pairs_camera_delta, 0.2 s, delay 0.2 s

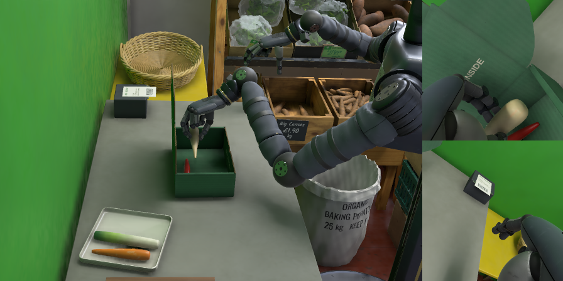R 178 -254 1911, -26 81 52, -96 -26 -6, 96, tips 15 -12 123, 23 106 124, 6 107 126, -10 40 66, -21 39 60. L -49 -17 1654, -22 94 27, 96 17 20, 19, tips 15 -29 125, 24 -63 126, 6 -61 125, -10 -43 56, -22 -41 51. Base. Camera 954, 5 -85 -52

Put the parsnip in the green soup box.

R: position x=+0 y=+0 z=+0 thumb thumb_x=+0 thumb_y=+1 thumb_z=+0 index index_x=+0 index_y=+0 index_z=+0 middle middle_x=+0 middle_y=-1 middle_z=+0 ring ring_x=+0 ring_y=+0 ring_z=+0 little little_x=+0 little_y=+0 little_z=+0 | L: position x=-6 y=+56 z=+35 rotation rx=+0.1 ry=-0.6 rz=-0.2 grip=-15 thumb thumb_x=+1 thumb_y=-12 thumb_z=-3 index index_x=-1 index_y=+6 index_z=-1 middle middle_x=+0 middle_y=+4 middle_z=-2 ring ring_x=+0 ring_y=+0 ring_z=+0 little little_x=+1 little_y=+1 little_z=+1 | base forward=+0 left=+0 turn_left=+0.0
